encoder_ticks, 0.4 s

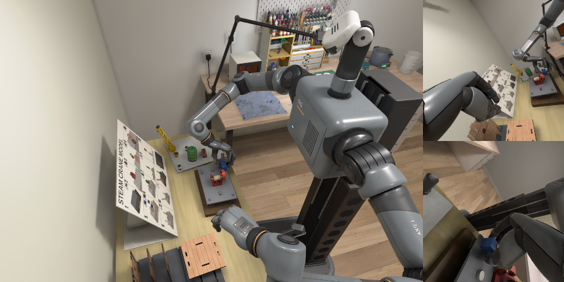R joints 37 58 -56 93 -75 97 24, 376 -152 84, -4 41 -91, -100 -6 2, 27, tips 14 22 124, 25 66 125, 6 66 124, -13 42 58. L joints -19 67 20 115 -61 58 127, 436 263 297, 20 -36 -91, -54 74 -41, 4, tips 17 -36 124, 24 -57 124, 6 -56 125, -13 -57 121. Torso joints 697. Base. Camera 525 620 948, -9 -73 -68, -99 14 -1
2472,2709,1414,3101,1196,3151,2324,27,14,22,124,25,66,125,6,66,124,-13,42,58,1834,2816,2275,3357,1357,2711,3489,4,17,-36,124,24,-57,124,6,-56,125,-13,-57,121,697,0,0,2048

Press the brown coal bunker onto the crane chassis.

2490,2733,1436,3137,1227,3175,2357,32,16,22,124,26,71,124,6,70,124,-13,40,65,1833,2815,2274,3356,1356,2711,3488,4,17,-36,123,24,-56,124,6,-57,125,-14,-58,121,698,0,0,2048
